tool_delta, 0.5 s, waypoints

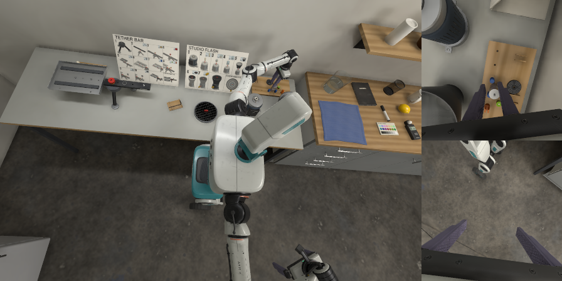R 481 965 -207, 0 100 0, 92 0 40, 128. L 606 1098 891, 0 100 -1, -27 1 96, 31. Base. Camera 1218, 12 93 35, 99 -12 0

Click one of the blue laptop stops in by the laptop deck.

R500500500 L494501586499500492500 B500500500
